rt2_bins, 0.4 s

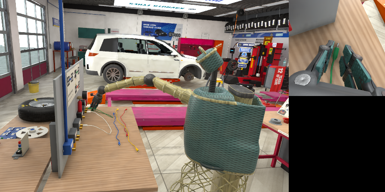R 1067 -549 42, 45 -18 -87, -37 -93 0, 25. Base. Camera 357 1366 725, 10 -96 -26, -99 -12 6

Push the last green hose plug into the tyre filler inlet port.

0 130 127 119 129 128 127 198 128 128 128
